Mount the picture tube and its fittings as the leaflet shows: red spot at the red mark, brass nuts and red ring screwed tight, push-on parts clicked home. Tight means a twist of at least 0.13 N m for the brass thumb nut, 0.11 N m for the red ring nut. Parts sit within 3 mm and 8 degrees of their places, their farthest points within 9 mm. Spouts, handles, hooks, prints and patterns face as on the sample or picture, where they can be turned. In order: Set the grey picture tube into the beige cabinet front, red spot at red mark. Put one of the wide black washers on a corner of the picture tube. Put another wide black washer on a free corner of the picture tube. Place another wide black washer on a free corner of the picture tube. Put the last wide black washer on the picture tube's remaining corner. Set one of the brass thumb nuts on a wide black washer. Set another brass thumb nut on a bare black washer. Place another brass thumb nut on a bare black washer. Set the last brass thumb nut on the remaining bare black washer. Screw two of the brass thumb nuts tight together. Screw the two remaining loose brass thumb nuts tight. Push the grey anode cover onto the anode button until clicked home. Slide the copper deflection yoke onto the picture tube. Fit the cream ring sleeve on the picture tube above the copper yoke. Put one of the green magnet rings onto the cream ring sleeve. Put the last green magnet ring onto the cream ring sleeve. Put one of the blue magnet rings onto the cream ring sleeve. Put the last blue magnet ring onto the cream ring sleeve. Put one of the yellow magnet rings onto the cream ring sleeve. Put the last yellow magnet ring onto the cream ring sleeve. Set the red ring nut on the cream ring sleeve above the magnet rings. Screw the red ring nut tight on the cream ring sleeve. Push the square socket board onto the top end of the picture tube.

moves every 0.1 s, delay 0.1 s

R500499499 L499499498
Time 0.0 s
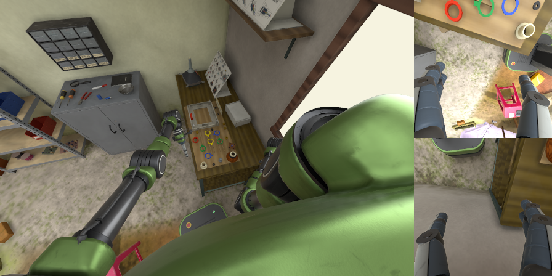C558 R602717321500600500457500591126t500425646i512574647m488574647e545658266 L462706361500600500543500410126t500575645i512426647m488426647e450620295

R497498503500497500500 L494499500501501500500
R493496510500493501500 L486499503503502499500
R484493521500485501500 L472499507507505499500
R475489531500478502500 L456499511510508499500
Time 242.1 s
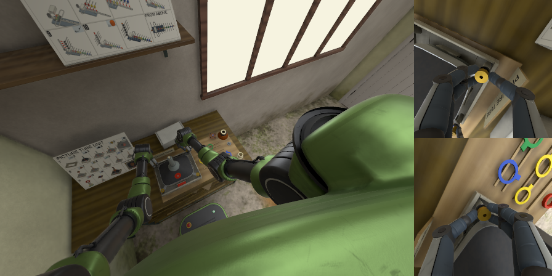C558 R465735367519597488583477450015t500483646i512515646m488516646e520647301 L409735342513597482441522577016t500517645i512484647m488485647e435648259

L500499499
hold
hold
Rt500508498i500496499m500495499 Lt500495498i500507498m500506498
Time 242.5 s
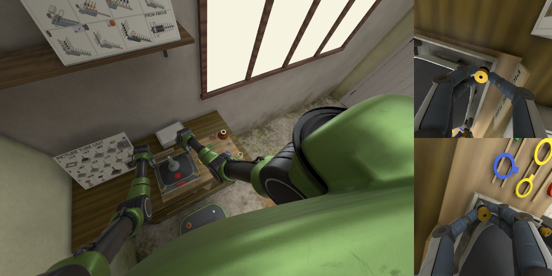C558 R465736367518598487580478444016t500483646i512515646m488516646e520647301 L409735342513598482446522581016t500517645i512484647m488484647e435648259

R501498499t500503499i500499499m500498499 Lt500498499i500503499m500502499
Rt500499500i500501500m500501500 Lt500501500i500499500m500499500
Rt500498500i500502500m500502500 Lt500502500i500498500m500498500
R501499499t500497500i500503500m500503500 Lt500503500i500497500m500497500
Rt500496500i500504500m500504500 Lt500504500i500497500m500497500
Lt500502500m500497500
Rt500498499 Lt500501500i500498500
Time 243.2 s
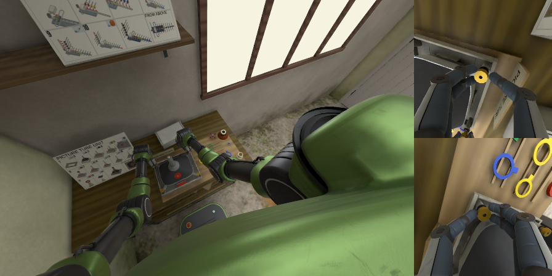C558 R465735368518597487580478444023t500479646i512519646m488519646e520647301 L408735342513597482446522581023t500521645i512480647m488481647e435648259

Ri500502500 Lt500501500
Ri500501500 Li500499499
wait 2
R501499499500498500500 L501499499500498500500
R501499498500486500500 L500499498500487500500
R500499498500472500500 L500499498500473500500
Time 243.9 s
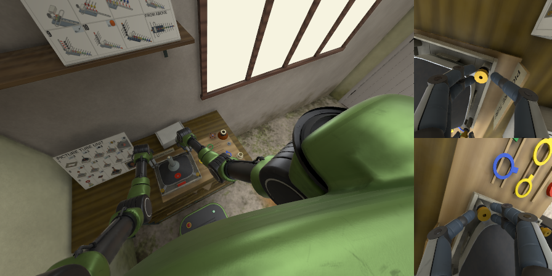C558 R465735367518597487580478444027t500477645i512521646m488521647e520647301 L409735342513597482445522581027t500522645i512478646m488479647e435648259

R500499497500456500500 L500499497500456500500
R500499497500444500500 L499499498500444500500
R500499497500437500500 L499499497500437501500
R500499497500434500500 L499498498500434501500
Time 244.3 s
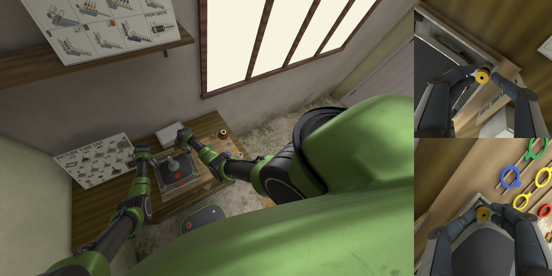C558 R465735367523597495595477479027t500477645i512521646m488521647e520647302 L409736341520597487419523554027t500522645i512478646m488479647e435648260

R500499497499433501500 L499499497500433501500
R501499497499432501500 L499499497500432501500
R501499497499432501500 L500499497500432501500
R501498497500432500500 L501499497500432501500
